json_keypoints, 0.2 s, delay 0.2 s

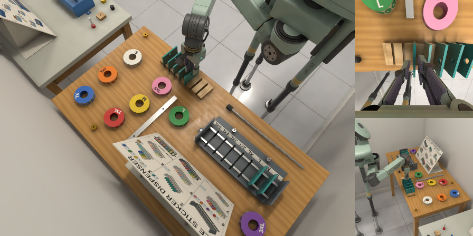R 502 -220 102, 0 1 -100, -4 -100 -1, 20. Base. Camera 896 109 904, -22 -26 -94, -70 72 -3
{"arm": {"points": [501.8, -220.4, 222.4, 502.5, -199.7, 102.6, 500.8, -239.7, 102.3]}, "base": [0.0, 0.0, 0.000]}

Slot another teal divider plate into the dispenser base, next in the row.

{"arm": {"points": [501.5, -220.2, 190.1, 502.2, -199.6, 70.2, 500.5, -239.5, 70.0]}}
